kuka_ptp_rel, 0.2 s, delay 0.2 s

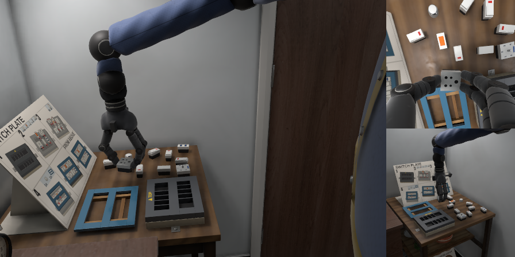R joints 83 42 -104 86 -73 -6 -64, 809 -343 92, -1 -5 -100, -95 -31 3, 40, tips 0 -31 176, 15 31 178, -15 31 178. Torso joints 832. Base. Camera 194 372 567, 42 -82 -38, -89 -45 -3

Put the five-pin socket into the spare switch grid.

PTP_REL {A1 0.63, A2 0.88, A3 -1.19, A4 2.56, A5 0.79, A6 -0.42, A7 17.01}
GRIP(24.6)
SET_torso({t1 0.9})
